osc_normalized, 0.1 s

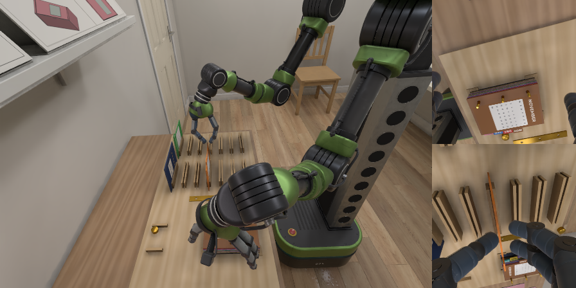R 572 129 953, -13 35 -93, -99 1 14, 11, tips 0 -14 145, 12 14 147, -12 13 147. L 527 558 963, 0 -2 -100, 94 -35 0, 126, tips 0 75 145, 12 -74 147, -12 -74 147. Base. Camera 505 800 1452, 4 -79 -62, -100 0 -7

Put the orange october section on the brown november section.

[0.004, -0.002, -0.056, 0.000, 0.000, 0.000, 0.83, 0.000, 0.000, 0.000, 0.000, 0.000, 0.000, 0.000, 0.000, 0.000, 0.000, 0.000, 0.000, 0.000, 0.000, 0.000, -1.00, 0.000, 0.000, 0.000, 0.000, 0.000, 0.000, 0.000, 0.000, 0.000, 0.000, 0.000, 0.000]
